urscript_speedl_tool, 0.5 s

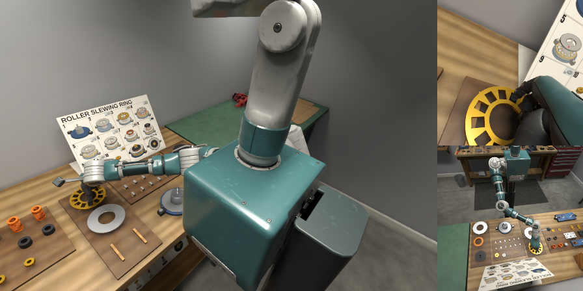R -441 724 620, -13 99 -6, -56 -2 83, 52, tips 15 1 124, 15 93 125, 6 43 74, -10 40 66, -21 39 60. Base. Camera 757, 6 57 82, 99 -11 0

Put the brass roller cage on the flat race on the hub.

speedl(in_tool([-0.002, 0.000, 0.011, 0.00, 0.00, 0.00]), a=5)
rq_move(130)
set_thumb([0.000, 0.009, 0.000])
set_index([0.000, -0.011, 0.000])
set_middle([0.000, 0.000, 0.000])
set_ring([0.000, 0.000, 0.000])
set_little([0.000, 0.000, 0.000])
set_base([0.000, 0.000, 0.000])
